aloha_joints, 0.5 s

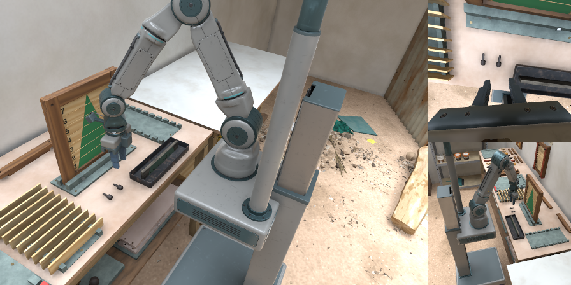R joints -7 24 25 127 -19 33 34, 402 189 139, -1 0 -100, 21 -98 0, 36. Torso joints 536. Base. Camera -167 770 827, 30 -74 -60, -89 -45 10
[-0.130, 0.425, 0.433, 2.212, -0.325, 0.570, 0.590, 0.33, 0.536, 0.000, 0.000, 0.000]

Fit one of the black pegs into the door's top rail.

[-0.278, 0.551, 0.268, 2.233, -0.372, 0.400, 0.863, 0.33, 0.536, 0.000, 0.000, 0.000]
